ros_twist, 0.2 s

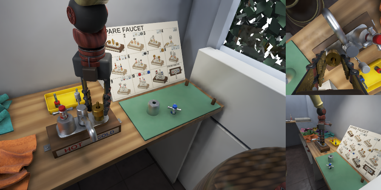R 477 289 970, 1 0 -100, 20 98 0, 39. Camera 57 256 1350, 76 -20 -62, -19 -98 9

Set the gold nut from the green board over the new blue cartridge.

twist: {linear: {x: -0.001, y: -0.004, z: -0.005}, angular: {x: 0.00, y: 0.00, z: 0.00}}
gripper: {position: 0.030}
